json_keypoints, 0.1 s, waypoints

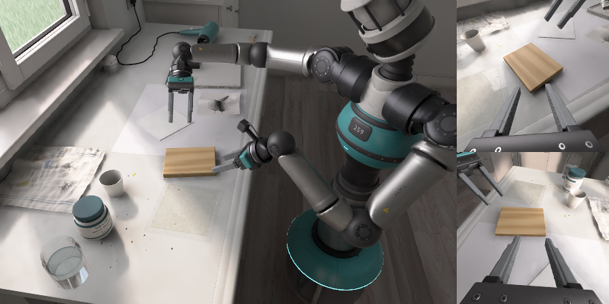R 402 -430 89, 43 64 -64, 83 -55 0, 50. L 380 -210 56, 35 -68 -65, -89 -45 0, 50. Camera 753 413 756, -40 -63 -67, -84 54 0
{"right": {"points": [350.9, -506.7, 165.5, 373.2, -410.6, 88.8, 431.3, -449.2, 89.0]}, "left": {"points": [337.9, -128.8, 134.2, 348.6, -226.0, 56.4, 410.9, -194.2, 56.6]}}

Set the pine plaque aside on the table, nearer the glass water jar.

{"right": {"points": [366.5, -502.1, 158.7, 387.7, -406.0, 81.8, 446.2, -443.9, 82.0]}, "left": {"points": [338.3, -130.1, 133.2, 348.9, -227.3, 55.4, 411.2, -195.5, 55.6]}}
